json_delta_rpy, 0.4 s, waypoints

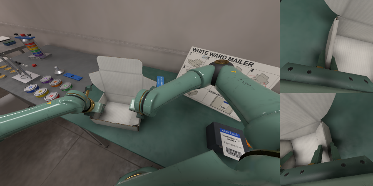R 394 -93 74, 42 1 -91, -46 -86 -22, 26. L 497 119 28, 39 -19 -90, -45 -89 0, 9. Base. Head -16 48. Camera 145 -22 503, 64 -18 -74, -27 -96 0

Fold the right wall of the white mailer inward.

{"right": {"position": {"x": 0.5, "y": 0.8, "z": -7.8}, "rotation": {"roll": -2.7, "pitch": 0.9, "yaw": -0.1}}, "left": {"position": {"x": -0.3, "y": -0.4, "z": -2.4}, "rotation": {"roll": -0.9, "pitch": 0.3, "yaw": -0.3}, "grip": 0.06}, "base": {"forward": 0.2, "left": 0.1, "turn_left": 0.0}, "head": {"pan": 0.1, "tilt": 0.0}}
